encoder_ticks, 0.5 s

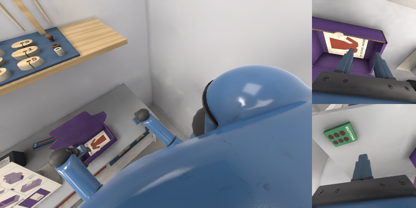R joints -18 -10 120 -3 -86 7, 442 -115 935, 41 7 -91, -17 99 0, 0. L joints 12 -7 124 1 -102 -2, 420 283 954, 24 4 -97, -17 99 0, 50. Torso joints 763. Base. Head -34 57. Camera 88 -39 1675, 45 -30 -84, -56 -83 0
1848,1935,3416,2009,1066,2132,0,2180,1963,3457,2055,888,2030,50,763,0,0,2048,1658,2700

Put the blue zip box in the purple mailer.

1845,1935,3418,2006,1065,2135,1,2181,1962,3459,2056,887,2029,66,763,-1,2,2044,1658,2700
